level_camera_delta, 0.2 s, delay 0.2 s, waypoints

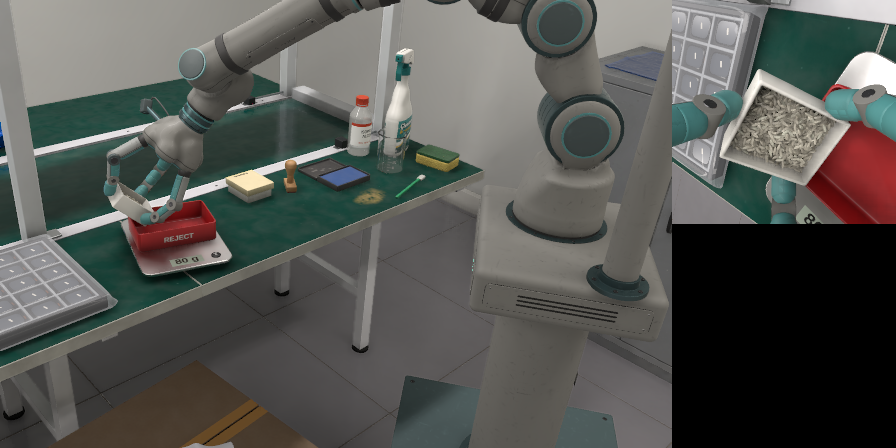R -340 604 1155, -60 79 -17, 71 61 36, 72, tips 0 -45 178, 39 23 178, -42 24 179. Camera 1463, 3 48 88, 100 -6 0

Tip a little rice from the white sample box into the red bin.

R500501501500500501485t500508498i488494496m512493496
